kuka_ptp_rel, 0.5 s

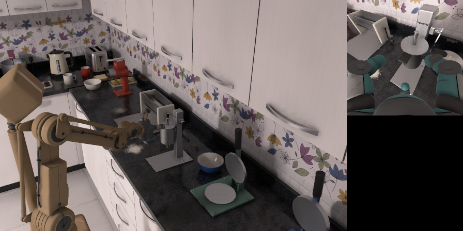R joints -28 11 124 5 27 115, 593 307 239, 77 45 -45, 24 -86 -45, 85, tips 0 -53 120, 46 27 120, -45 26 120. Torso joints 94. Camera -10 -1034 1098, 42 78 -47, 88 -48 -1

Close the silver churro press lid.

PTP_REL {A1 0.32, A2 -12.09, A3 -8.09, A4 -0.53, A5 5.78, A6 0.24}
GRIP(90.5)
